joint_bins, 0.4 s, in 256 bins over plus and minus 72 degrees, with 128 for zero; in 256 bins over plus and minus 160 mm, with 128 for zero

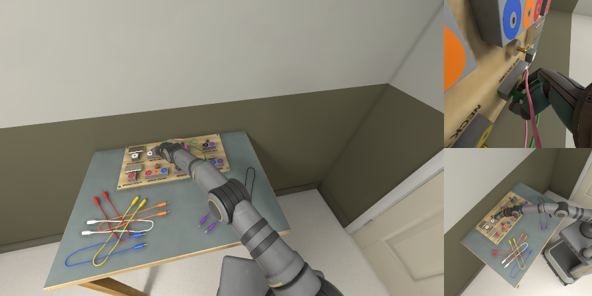R joints -45 73 5 39 2 10 -79, 572 528 41, 82 8 -57, -16 98 -9, 0, tips 14 30 89, 15 48 92, 5 37 53. Torso joints 540. Base. Camera 19 171 654, 69 10 -71, 15 -99 0

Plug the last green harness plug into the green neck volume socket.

128 125 127 130 128 129 129 0 128 128 128 128 128 128 128 128 128 128 128 128 128
